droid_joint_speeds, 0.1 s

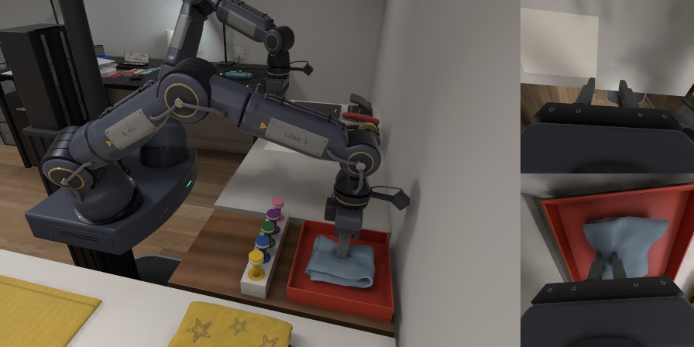R joints -12 62 -17 49 -5 72 5, 646 -174 32, -1 0 -100, 0 -100 0, 16. L joints 40 15 49 105 -33 71 21, 407 264 143, 0 0 -100, 1 -100 0, 44. Torso joints 431. Base. Camera 623 -733 529, -23 83 -51, 97 26 -1

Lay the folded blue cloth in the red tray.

[-0.01, -0.01, 0.00, 0.01, 0.00, 0.00, 0.01, 0.49, 0.00, 0.00, 0.00, 0.00, 0.00, 0.00, 0.00, 0.60, 0.000, 0.000, 0.000, 0.00]
